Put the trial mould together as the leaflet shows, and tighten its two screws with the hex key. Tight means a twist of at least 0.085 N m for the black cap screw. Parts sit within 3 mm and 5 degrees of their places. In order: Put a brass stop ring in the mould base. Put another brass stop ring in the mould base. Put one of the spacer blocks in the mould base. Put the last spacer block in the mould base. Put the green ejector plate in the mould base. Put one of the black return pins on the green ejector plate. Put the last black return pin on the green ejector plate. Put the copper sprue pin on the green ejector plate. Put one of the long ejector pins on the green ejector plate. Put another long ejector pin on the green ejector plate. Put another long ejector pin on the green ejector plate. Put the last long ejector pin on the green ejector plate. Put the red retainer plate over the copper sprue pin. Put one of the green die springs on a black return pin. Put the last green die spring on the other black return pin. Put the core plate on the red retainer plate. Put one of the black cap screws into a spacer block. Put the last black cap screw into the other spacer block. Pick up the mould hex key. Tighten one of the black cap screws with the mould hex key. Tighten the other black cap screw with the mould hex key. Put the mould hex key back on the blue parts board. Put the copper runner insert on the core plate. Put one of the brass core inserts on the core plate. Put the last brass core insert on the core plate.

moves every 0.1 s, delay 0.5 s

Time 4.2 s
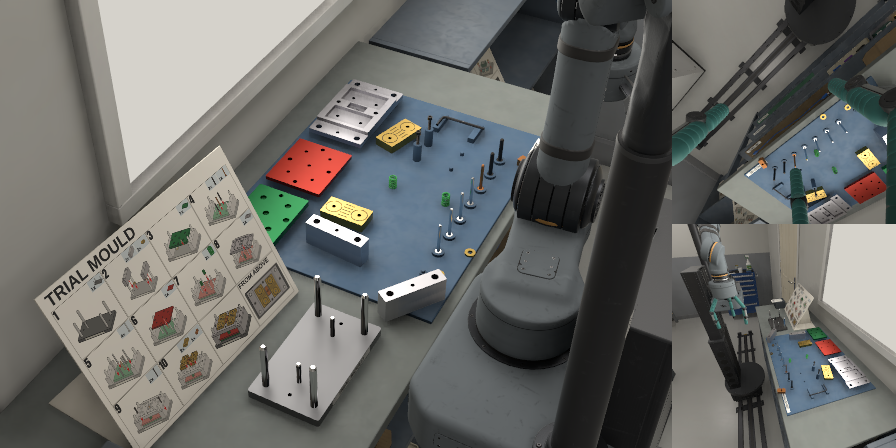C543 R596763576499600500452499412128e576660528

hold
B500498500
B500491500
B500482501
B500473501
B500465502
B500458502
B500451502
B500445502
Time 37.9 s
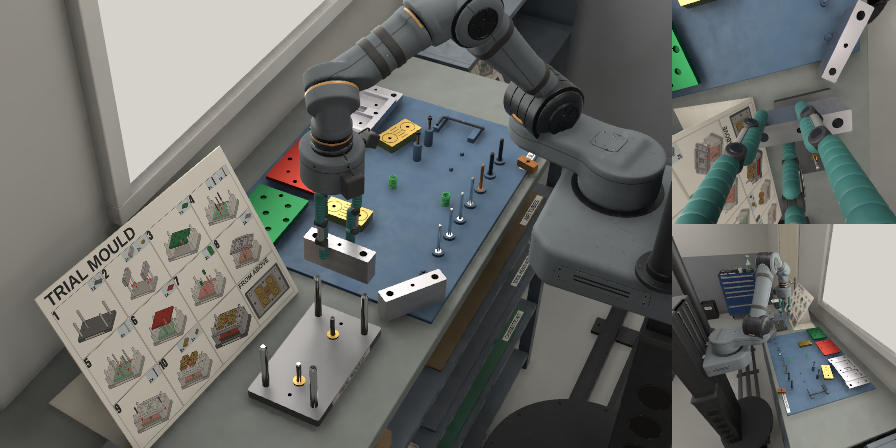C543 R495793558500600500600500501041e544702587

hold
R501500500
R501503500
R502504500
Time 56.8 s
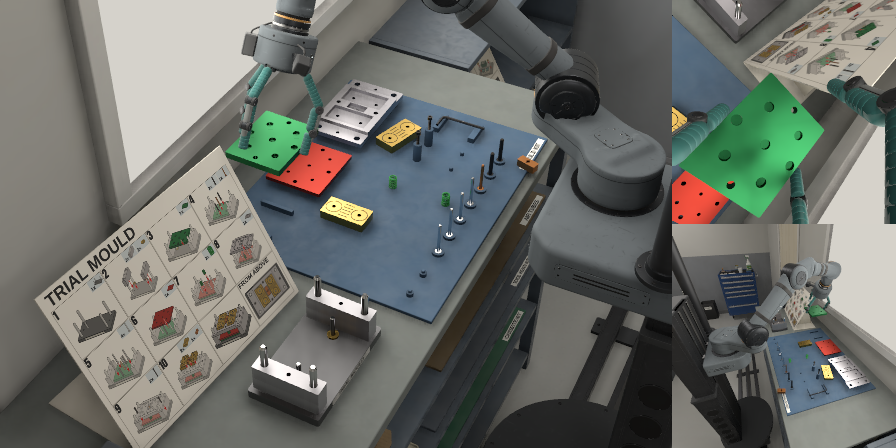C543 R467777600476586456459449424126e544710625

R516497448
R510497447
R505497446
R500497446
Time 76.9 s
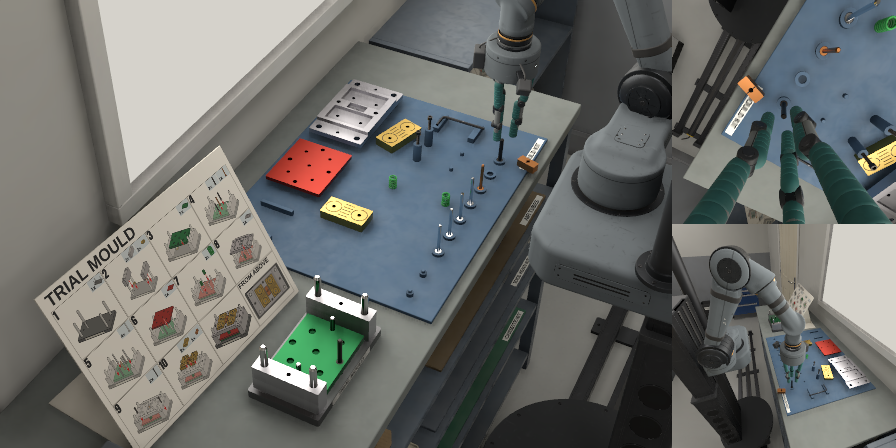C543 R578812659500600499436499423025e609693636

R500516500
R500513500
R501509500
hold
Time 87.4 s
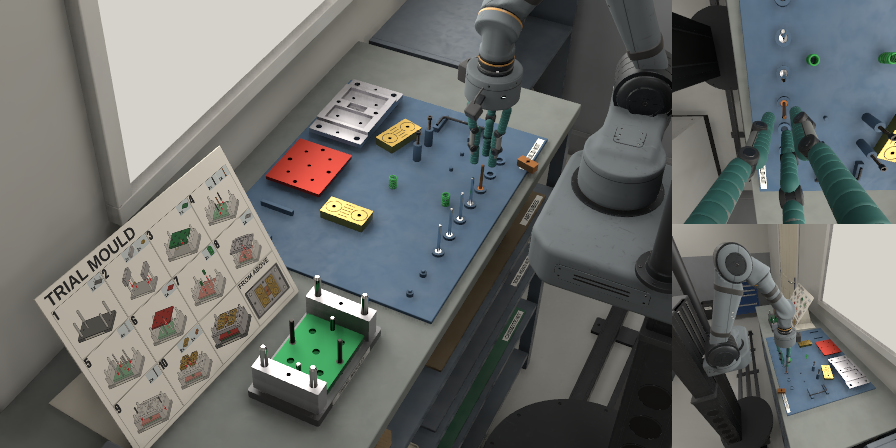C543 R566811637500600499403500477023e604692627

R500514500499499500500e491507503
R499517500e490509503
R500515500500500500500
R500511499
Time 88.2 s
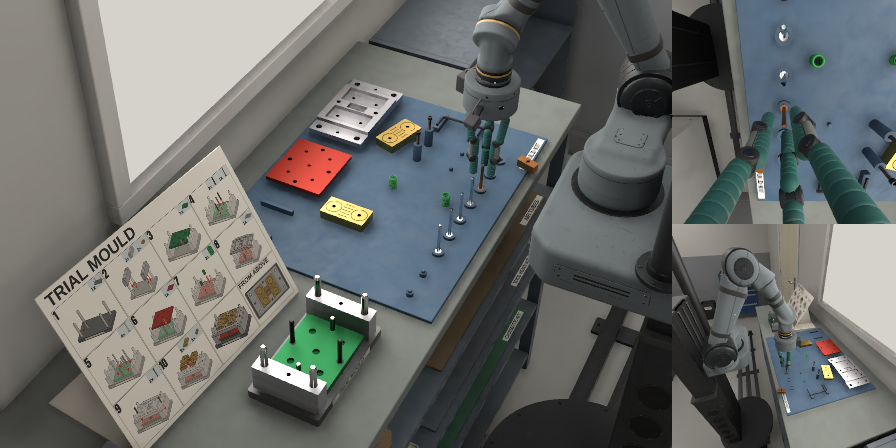C543 R566818637500600499403500476023e600695628

hold
hold
hold
hold
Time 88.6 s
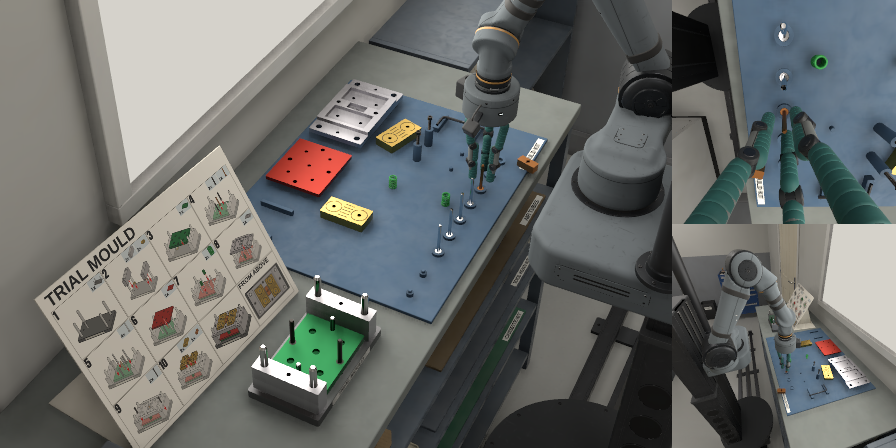C543 R566820637500600499403500476023e597696628

hold
hold
hold
hold
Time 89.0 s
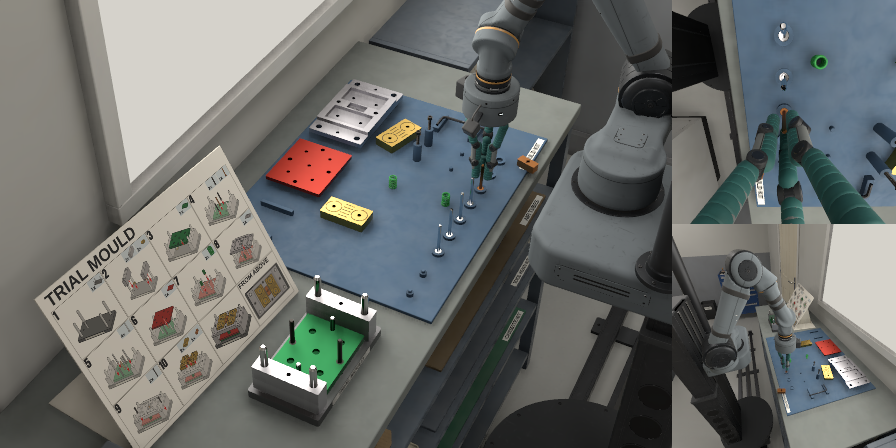C543 R566820637500600499403500476007e597696628

hold
R500492500
R500482500
R498470497
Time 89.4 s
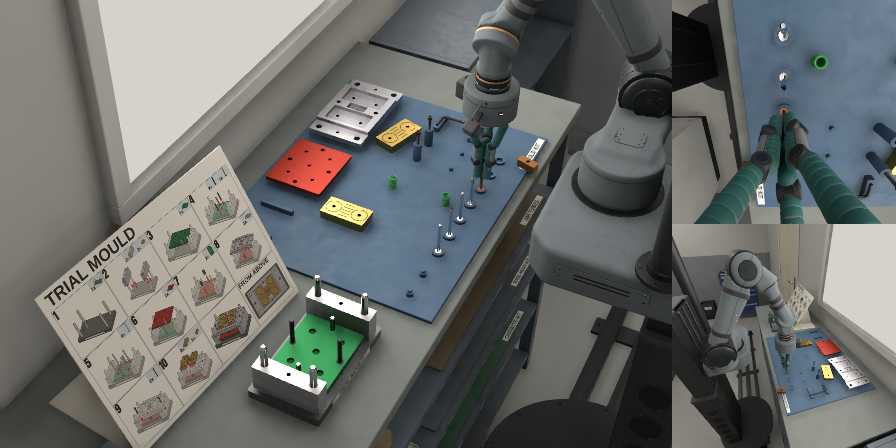C543 R566820637500600499403500476004e597696628

R495462492
R488460484
R481464474500499499500
R475474466
R471485460500499500500
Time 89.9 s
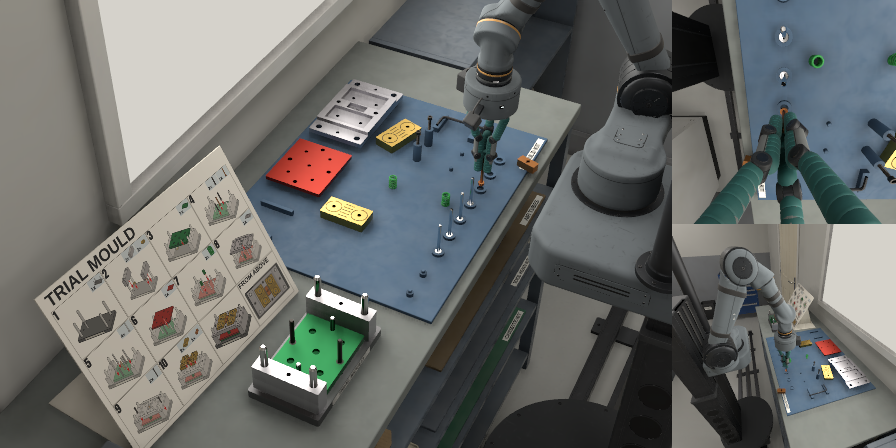C543 R566814636500600499403500476004e600694628

R469494457499499500500
R469499457499498500500
R469502457
R469502456499499501500
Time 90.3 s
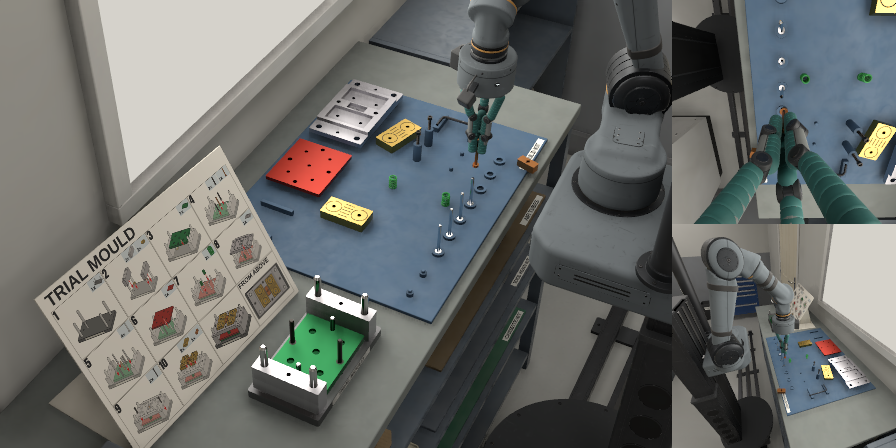C543 R560798628500600500403500475004e608689623

R469502456499499501500
R469502457499498501500e470512480
R469502458
R470502458499499501500
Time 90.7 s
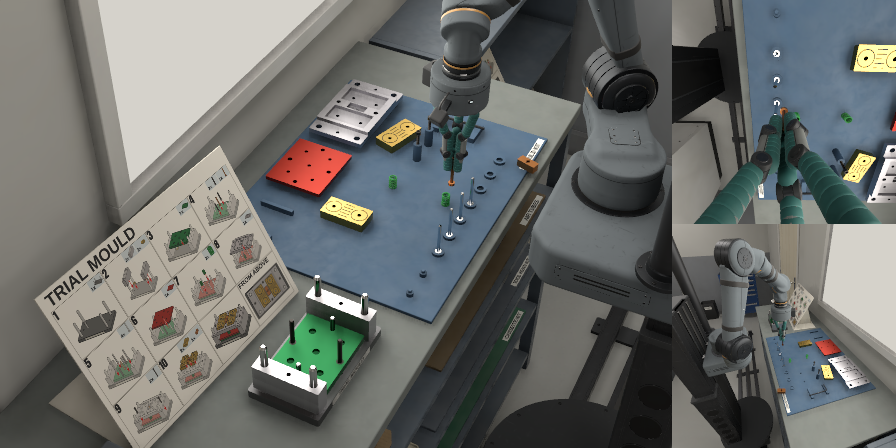C543 R547795609501600500404501473004e598690619

R469502458500499501500
R468502457500499501500
R469502457499498501500
R469502458
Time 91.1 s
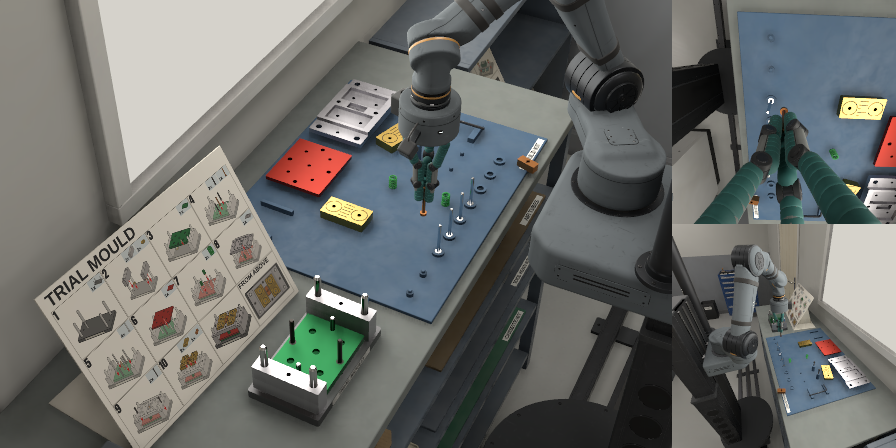C543 R533796590501600500404501472004e583694611

R469502458500499502500
R469503458500499502500
R469503457500499501500
R469503458499498501500
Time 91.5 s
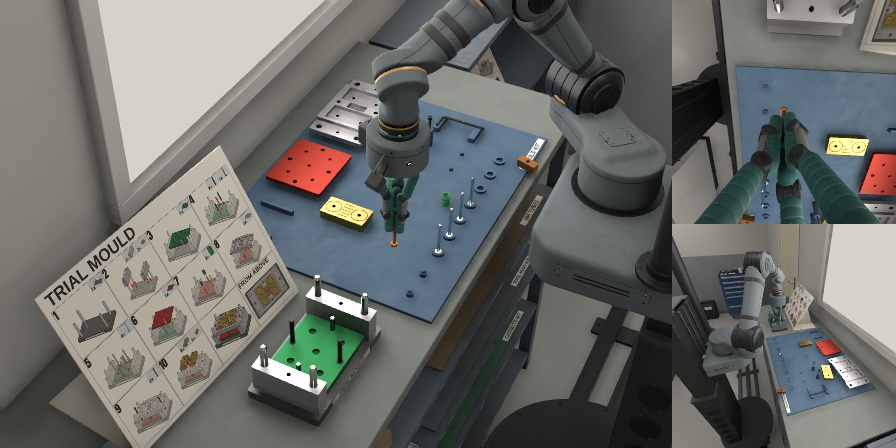C543 R517797569501600500405501470004e564701598

R469507459
R471512460500499501500
R475520465
R480526473e483527478
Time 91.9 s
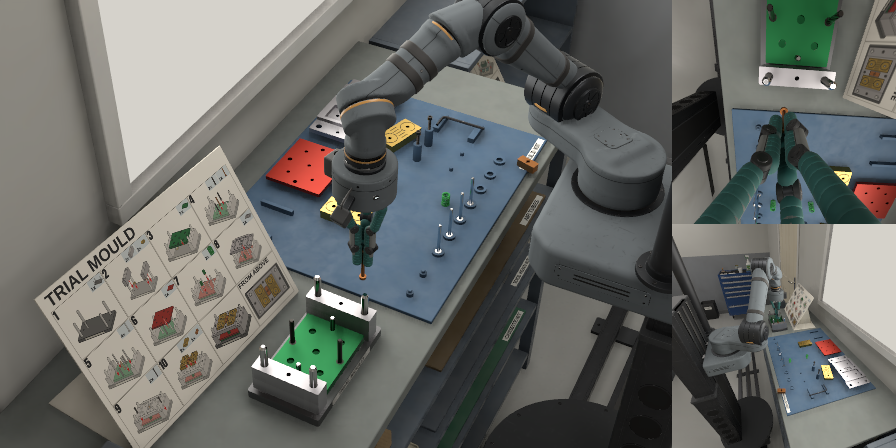C543 R505798553501600500405501468004e553707588

R488524485499499502500
R495517495
R499509500
hold
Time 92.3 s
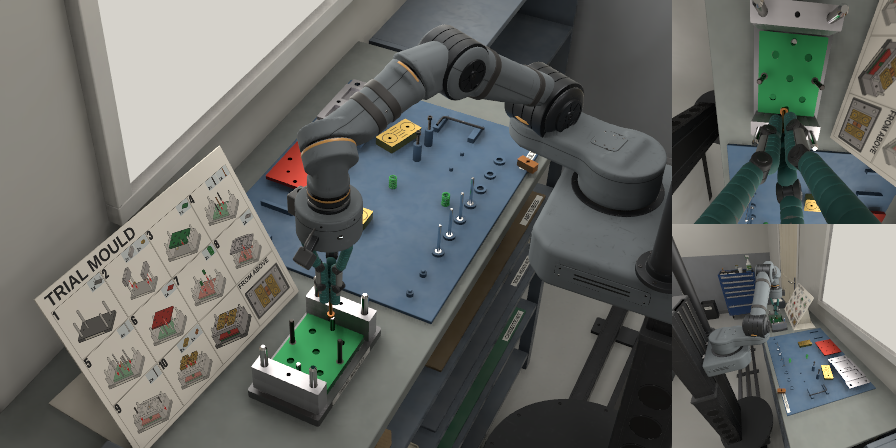C543 R492802534501600500406501466004e538716572

hold
hold
R500501501
R500503500
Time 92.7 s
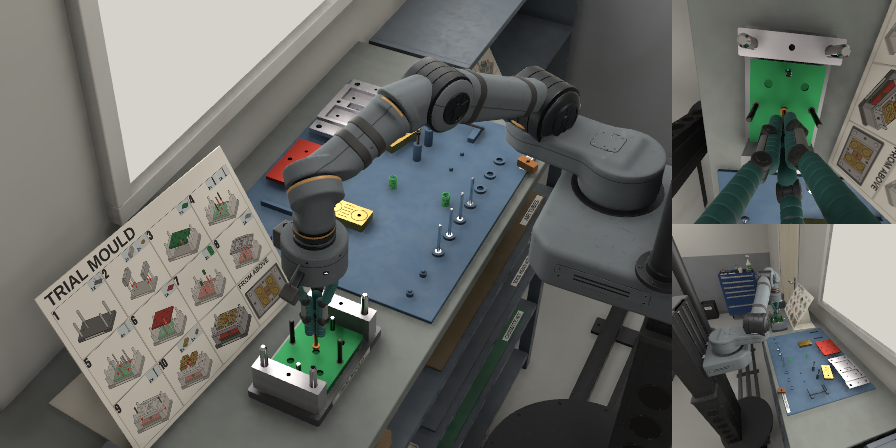C543 R488812529500600500406500466004e533725565

R499505500500500499500
R499506500
R500506500
R500505500
R500503500
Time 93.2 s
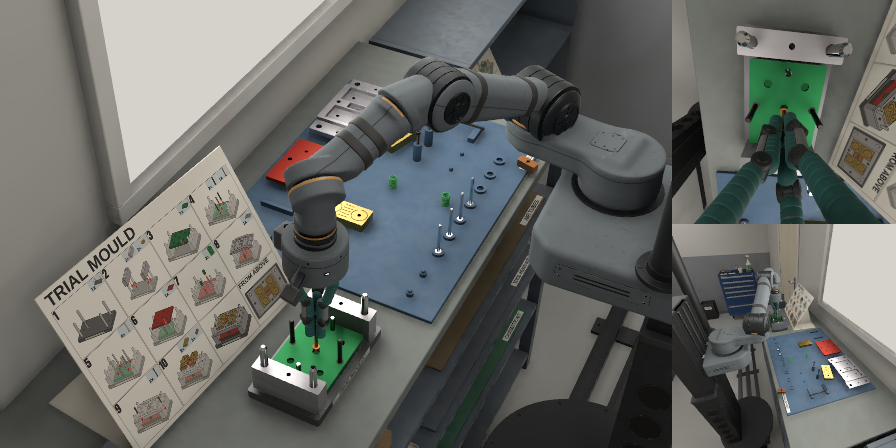C543 R488813529500600500406500466004e533725566

hold
hold
R500500500500500500510
hold
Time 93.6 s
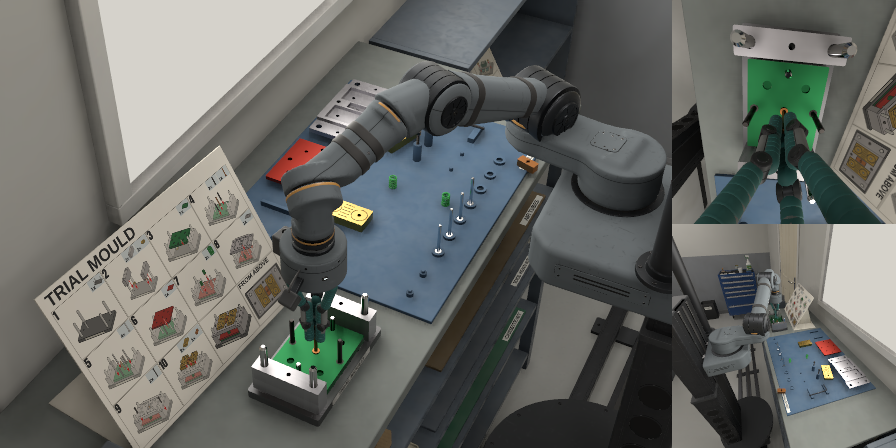C543 R488815529500600500406500466004e532727565

hold
hold
R500499500
R501492501
R502483503
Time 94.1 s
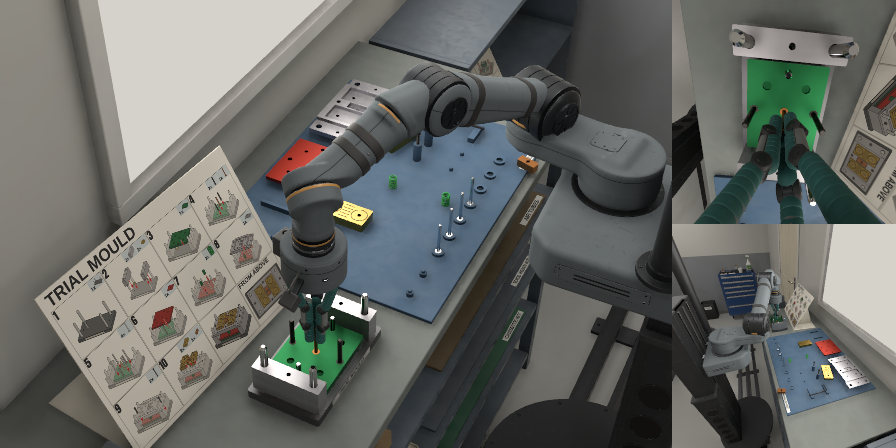C543 R488815529500600500406500466007e532727565

R507474509
R514469516500499500507
R523473526
R529482535500499500500
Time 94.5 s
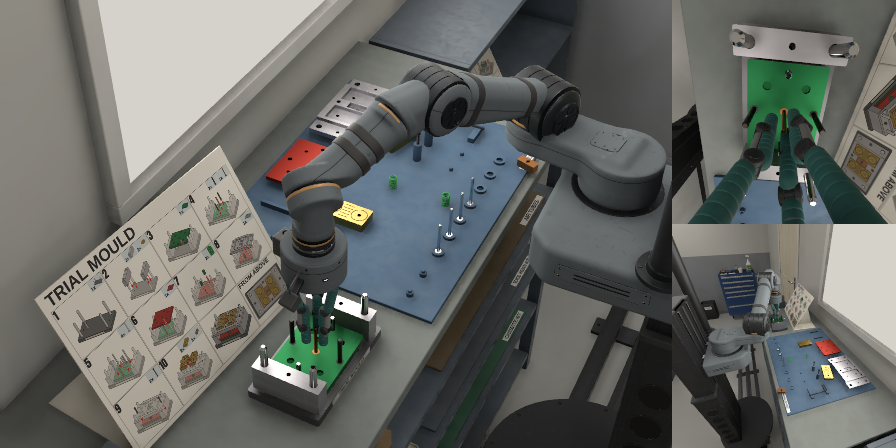C543 R488815529500600500406500466016e532727565

R532492539500498499500
R534500539
R534504538501498499500
R533504538501498499500
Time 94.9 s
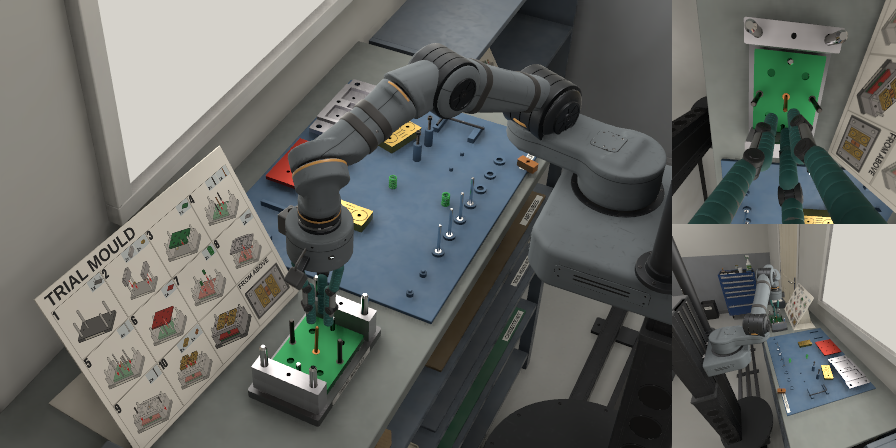C543 R492803534500600499406499465017e539716573

R533504539500498499500
R533505539500498499500
R533505539
R533505539500499499500
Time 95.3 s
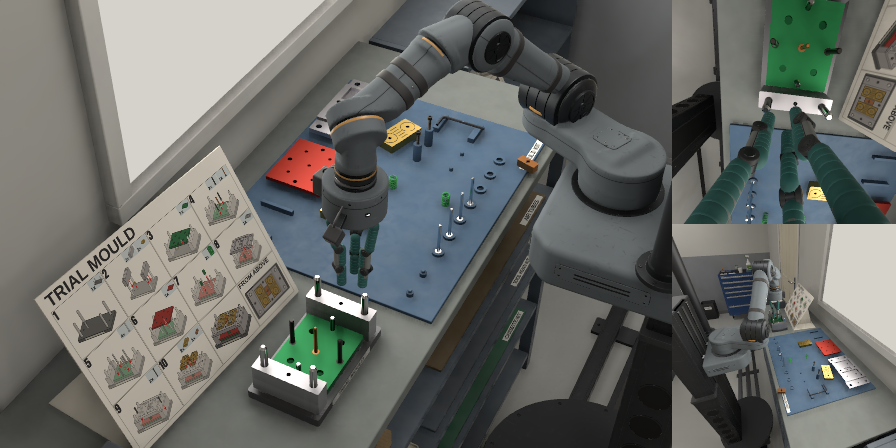C543 R504800549499600499407499463023e550709584

R533505539500498499500e530491522
R532506538500498498500e529493520
R530508535
R526509530501499499500
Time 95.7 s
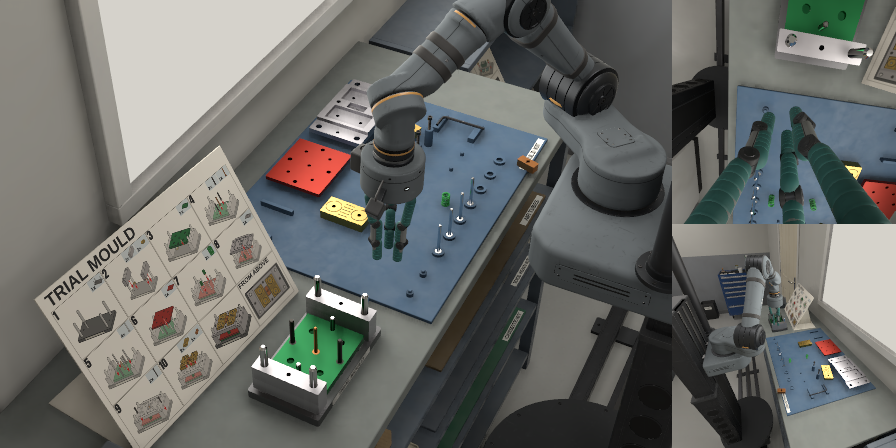C543 R519802566499600499408499460023e564702596

R517510521
R509509511500499499500
R504505505
hold
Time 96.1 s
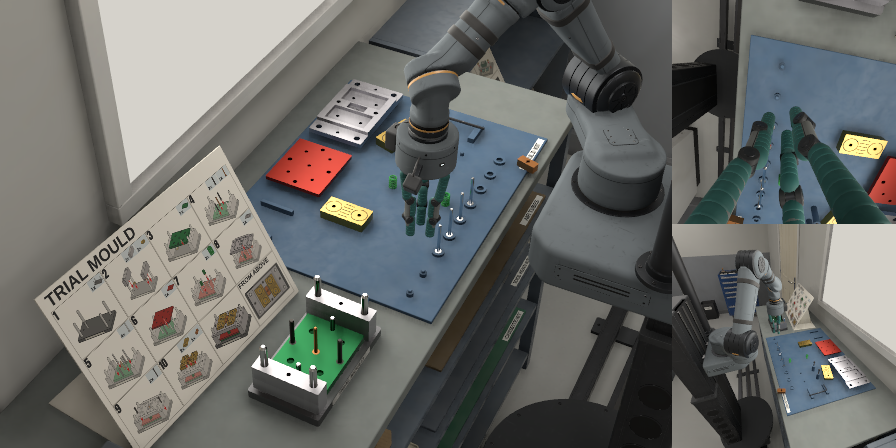C543 R534805583500600499409499458023e578698606

R500500500
hold
hold
R500501500
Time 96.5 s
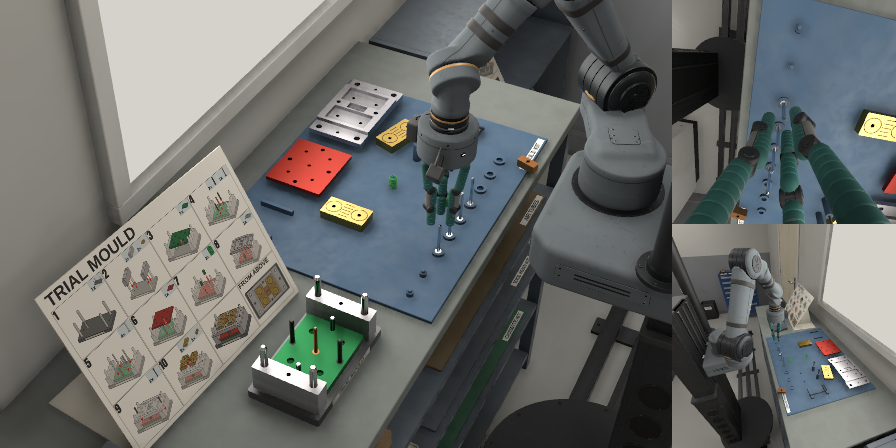C543 R543809593500600499410500456023e584696610

R500506500501500501500
R500511500
R500516501501500500500
R500519501501500500500
R499517500
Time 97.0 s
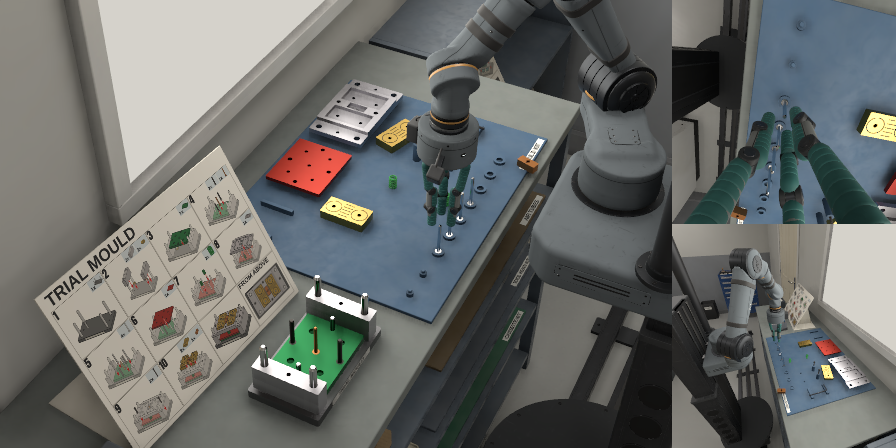C543 R543809593501600499410500457023e584696610

R500512499
R501506500
R500502500
hold
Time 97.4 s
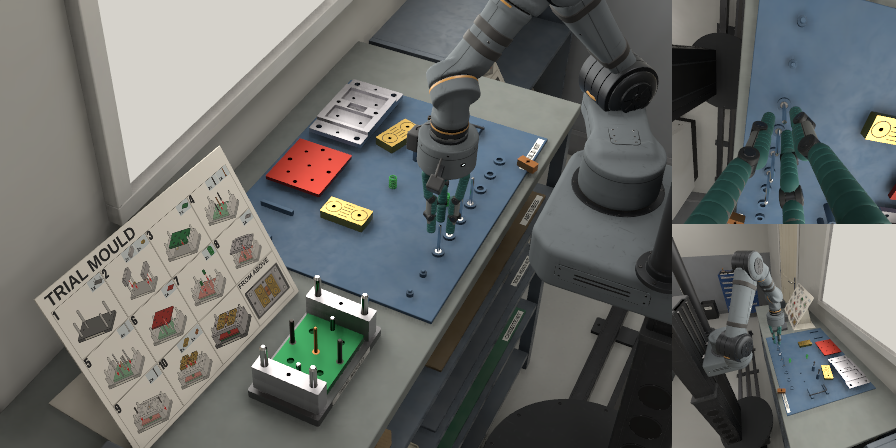C543 R543816593500600501410501457023e580699608

R500500500500500500477
hold
hold
hold
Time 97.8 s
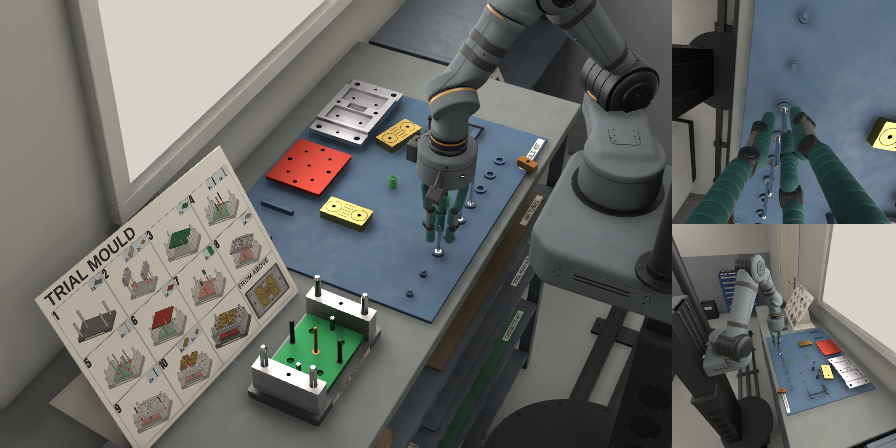C543 R543820593500600501410500457023e579701607

hold
hold
hold
hold
hold
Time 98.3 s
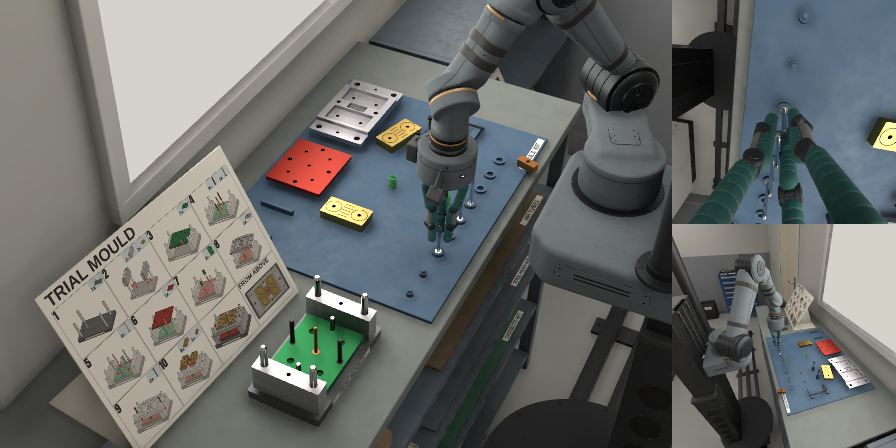C543 R543820593500600501410500457012e579701607

hold
R500491500
R499482497
R494476485
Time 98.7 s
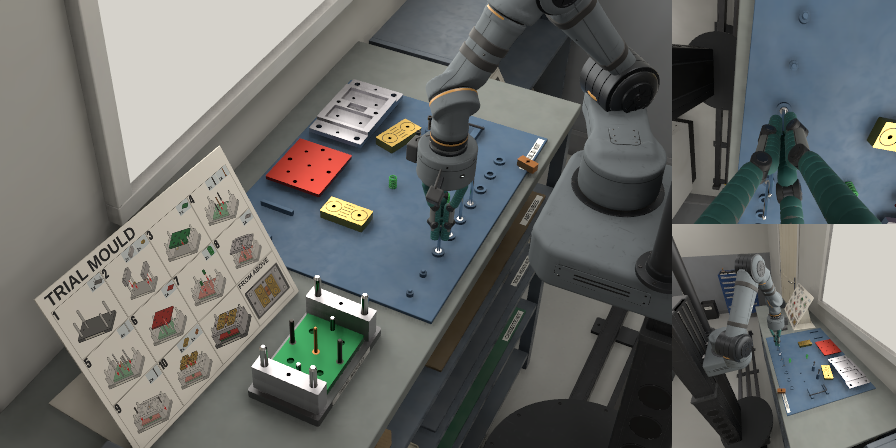C543 R543820593500600501410500457005e579701607

R489474471500499500500
R485480459
R482487452500498499500
R479491450
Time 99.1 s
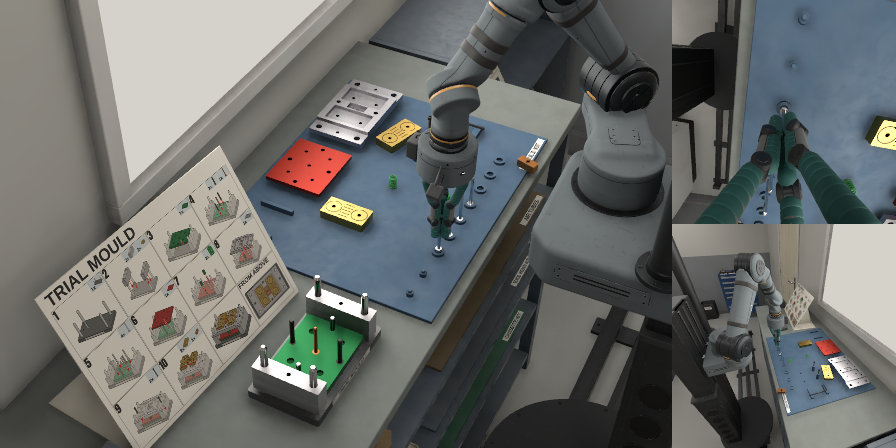C543 R542817593500600501410500457004e580700607

R476491451499498500500
R475491452499498501500
R473490453
R470490455500498501500e474516472
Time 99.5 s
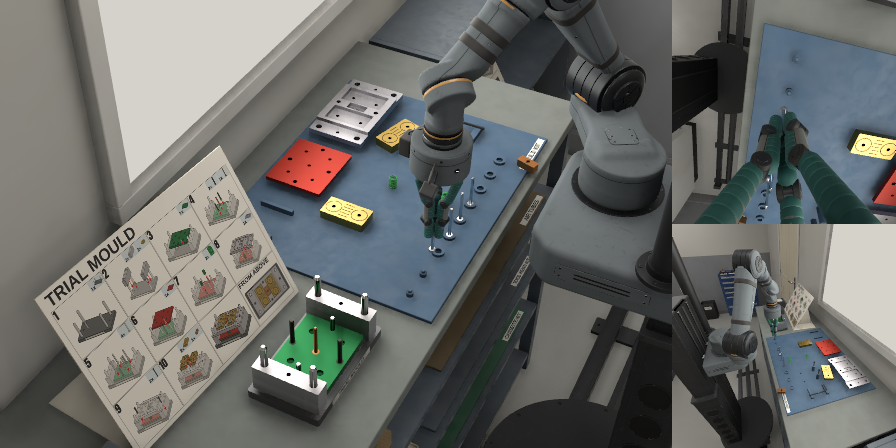C543 R537807579500600501410500455004e580697604

R468491456
R467491458499498501500
R464491459499498501500
R462491461499498501500
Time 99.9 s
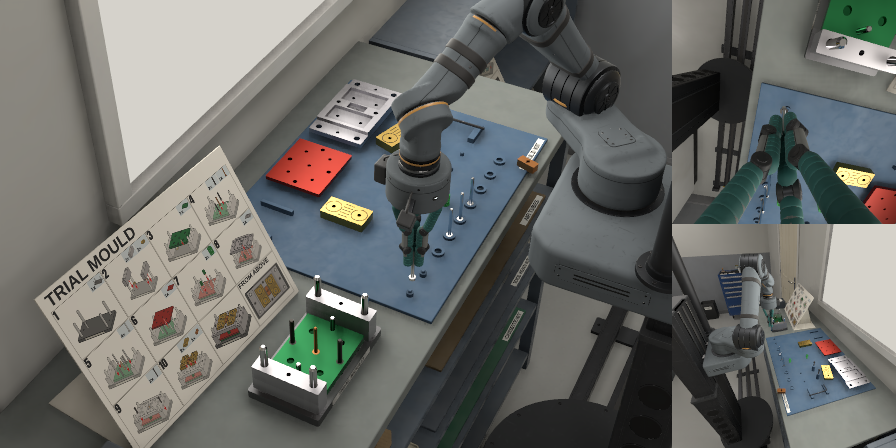C543 R527803558501600501412501453004e568702593

R461492462499498501500
R460497464
R462505468500499501500
R473522478
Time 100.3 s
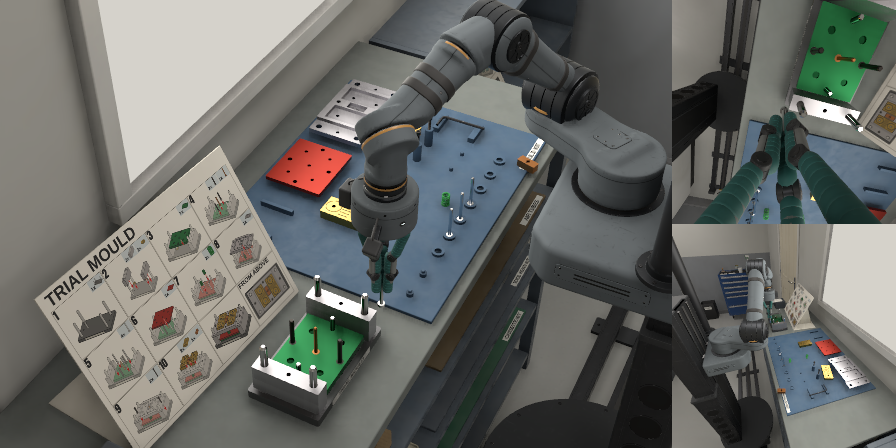C543 R510798536501600501413501450004e551710576

R486536490500499502500
R495533498499499502500
R499522501
R500512501
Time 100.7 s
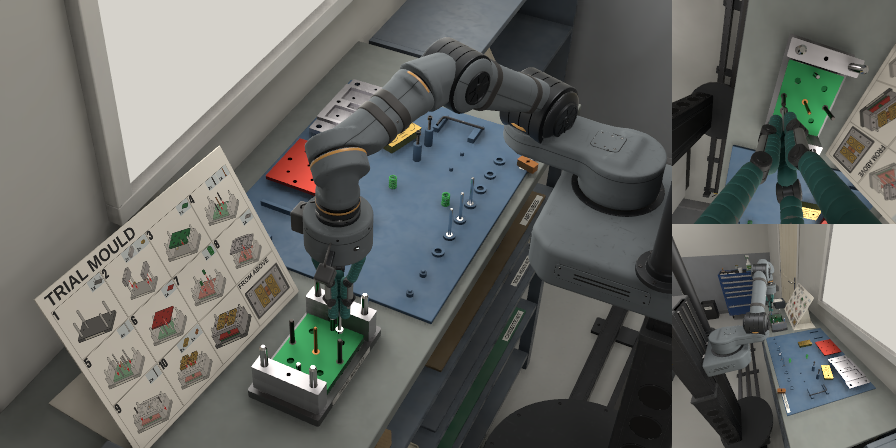C543 R495796522501600500414501449004e539716564

hold
hold
hold
R500501501
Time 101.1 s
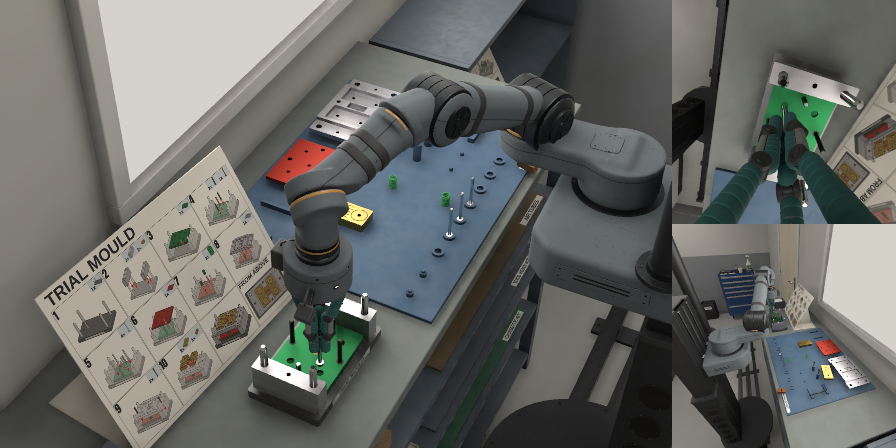C543 R489809517500600501415501447004e532725557

R500504501
R500506500
R500506500
R500505500
R500505500
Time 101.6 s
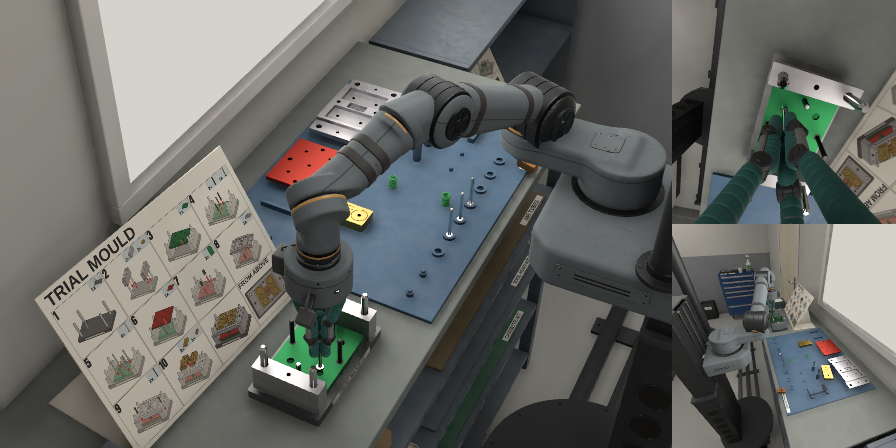C543 R489811518500600500415500447004e532727557

R500505500
R500504500
hold
hold
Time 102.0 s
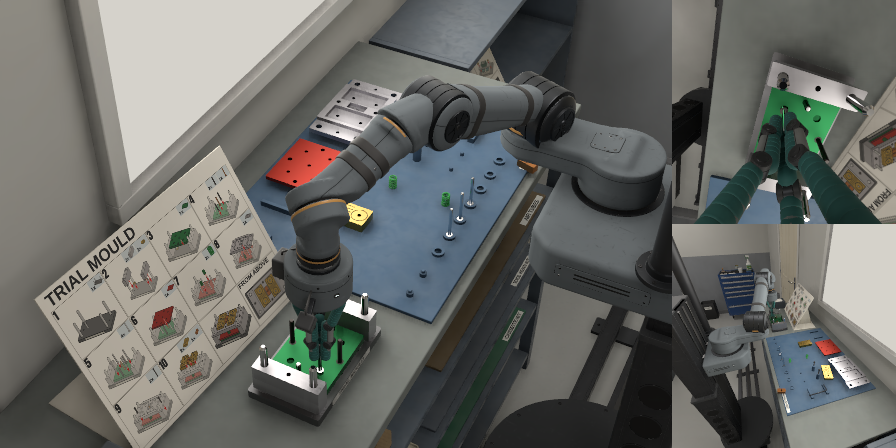C543 R489813518500600500415500447004e532728557

hold
R500500501500500500510
hold
hold
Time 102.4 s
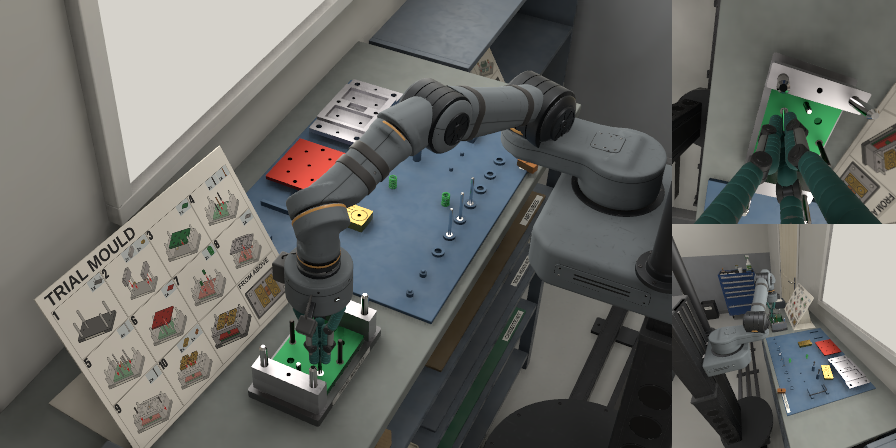C543 R489815517500600500415500447004e532729557

hold
hold
hold
R500497500
R500490500
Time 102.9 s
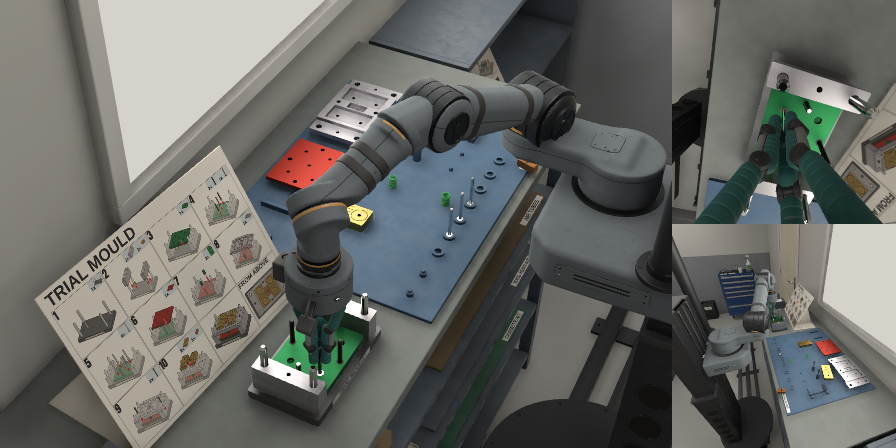C543 R489815518500600500415500447010e532728557

R500480501
R502468503e503487503
R508465510501501500507
R517474524
R525486537500501499500
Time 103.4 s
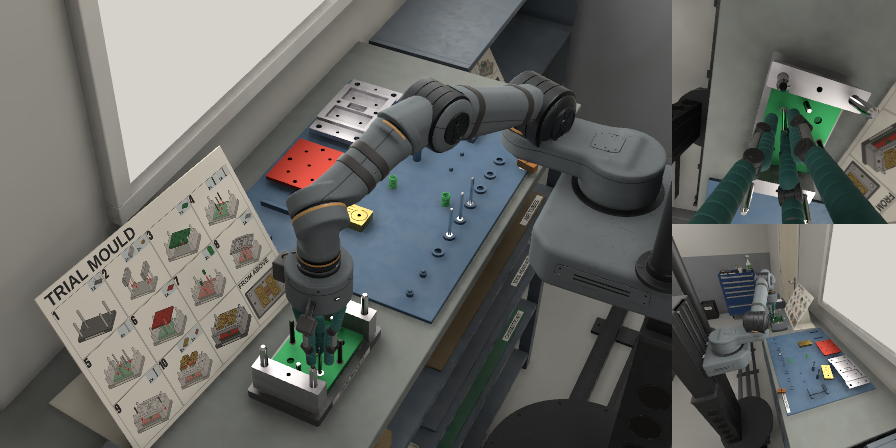C543 R489815518500600500415500447016e532728557

R529496543500501499500
R529503544500502499500
R530505543
R530505543501501499500
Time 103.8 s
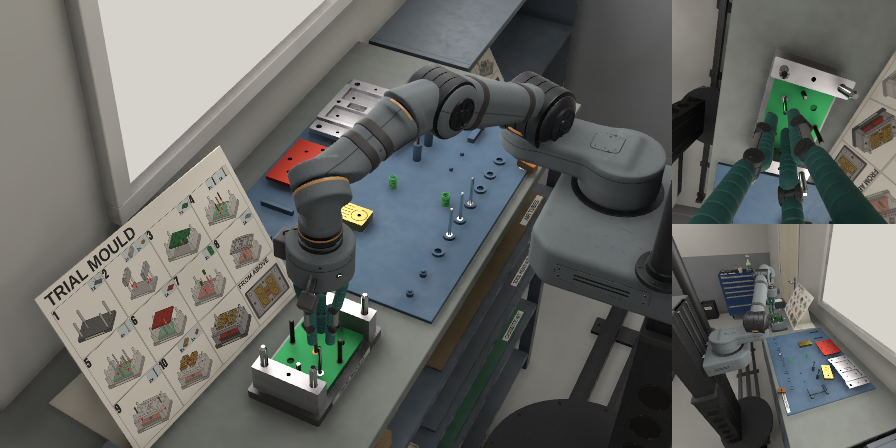C543 R491802520500600500415500448016e534722560

R530504543501501499500
R529504543500502499500
R529504543500502499500
R529505543
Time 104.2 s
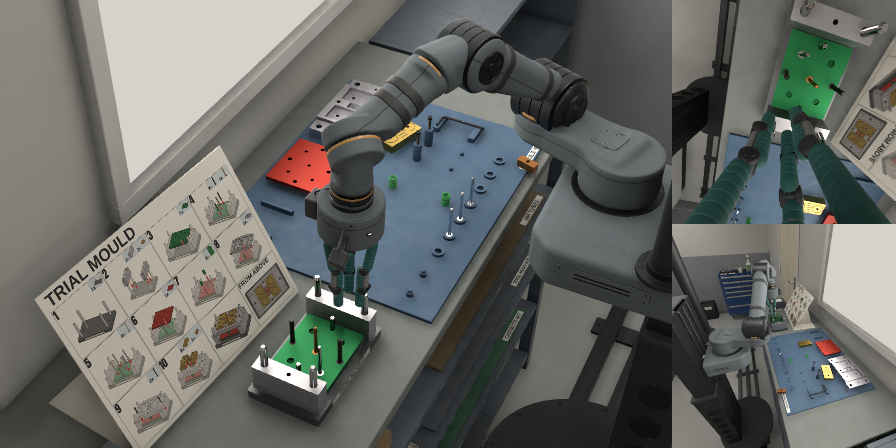C543 R503800537499600500414499450023e546713576

R529505543501501499500
R529504543501502499500
R529504543
R529504543500502499500
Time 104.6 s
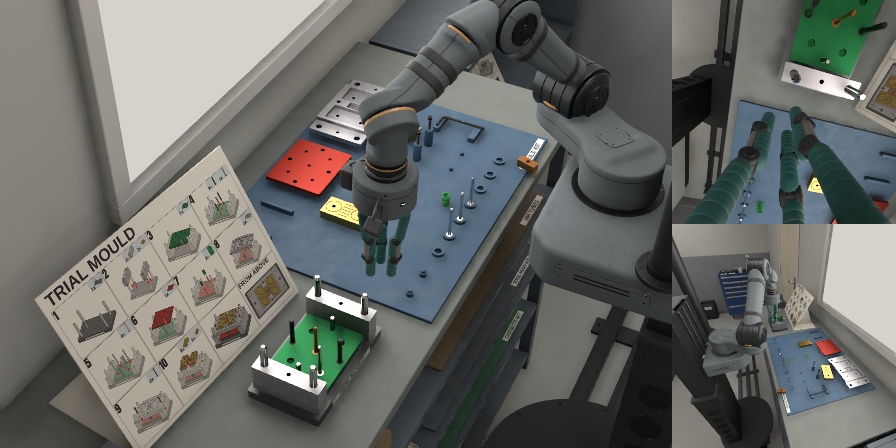C543 R517802559499600500412499452023e564704593

R529505543e529493520
R528505542501501499500
R527506538501501499500
R521509532
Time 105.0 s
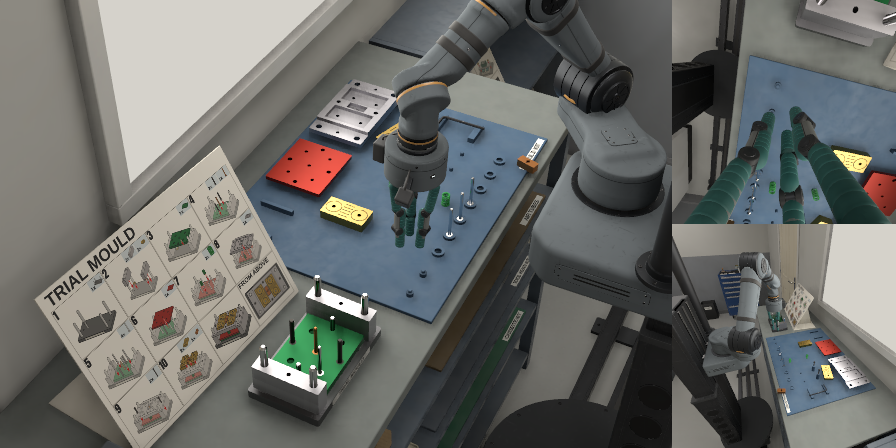C543 R529804575499600500412499453023e573699601

R512511521501501500500
R506510510
R503506503
hold
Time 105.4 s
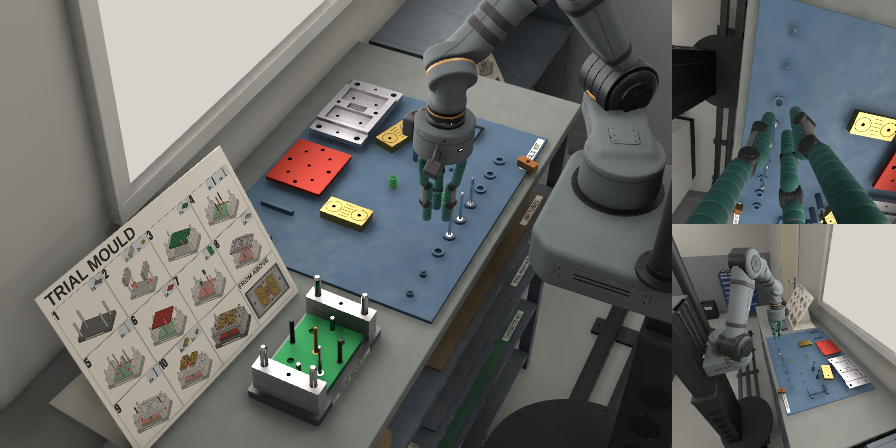C543 R542806594499600500411499455023e586695611

hold
R500504499500500499500
R500510499499500499500
R499515500
